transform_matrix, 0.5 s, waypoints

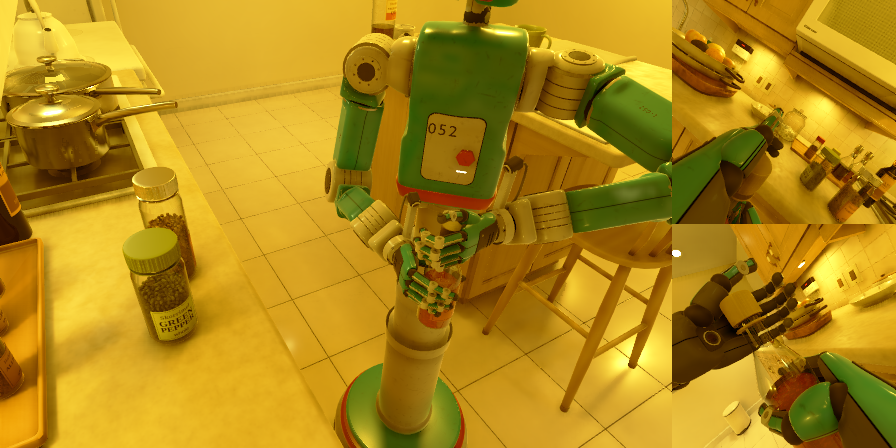R 347 36 82, 21 98 -3, 97 -21 9, 26, tips 10 15 81, 13 57 84, 3 44 83, -8 51 80, -19 61 72. L 345 -21 162, -4 -100 0, -100 4 0, 0, tips 42 -63 52, 15 -53 69, 3 -56 73, -9 -52 70, -21 -45 60. Camera 777 2 463, -78 -22 -59, -29 96 2
right matrix: -0.078 0.974 0.214 0.347 0.050 -0.211 0.976 0.036 0.996 0.086 -0.032 0.082; gripper: 0.026; thumb: 0.010 0.015 0.081; index: 0.013 0.057 0.084; middle: 0.003 0.044 0.083; ring: -0.008 0.051 0.080; little: -0.019 0.061 0.072
left matrix: 0.000 -0.999 -0.037 0.345 0.004 0.037 -0.999 -0.021 1.000 0.000 0.004 0.162; gripper: 0.000; thumb: 0.042 -0.063 0.052; index: 0.015 -0.053 0.069; middle: 0.003 -0.056 0.073; ring: -0.009 -0.052 0.070; little: -0.021 -0.045 0.060

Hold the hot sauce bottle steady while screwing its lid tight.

right matrix: -0.077 0.974 0.214 0.348 0.052 -0.211 0.976 0.036 0.996 0.087 -0.034 0.082; gripper: 0.011; thumb: 0.013 0.047 0.066; index: 0.013 0.046 0.084; middle: 0.004 0.033 0.079; ring: -0.008 0.050 0.080; little: -0.019 0.057 0.073
left matrix: 0.000 -0.999 -0.037 0.344 0.005 0.037 -0.999 -0.021 1.000 0.000 0.005 0.163; index: 0.015 -0.056 0.071; middle: 0.003 -0.057 0.074; ring: -0.009 -0.052 0.069
